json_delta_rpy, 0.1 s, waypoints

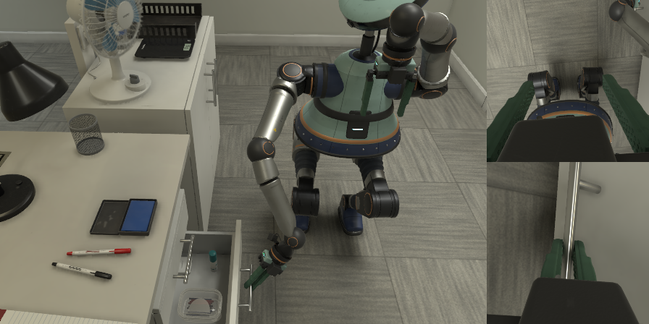R 543 -354 365, 26 -58 -77, 0 -80 60, 12. L 409 -34 960, 0 0 -100, 0 -100 0, 80. Camera 1248 -343 1514, -75 -3 -66, -4 100 -1

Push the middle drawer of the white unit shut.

{"right": {"position": {"x": 3.4, "y": -90.0, "z": 0.0}, "rotation": {"roll": -0.7, "pitch": -0.4, "yaw": -0.8}, "grip": 0.01}, "left": {"position": {"x": 0.3, "y": -0.1, "z": -0.6}}}
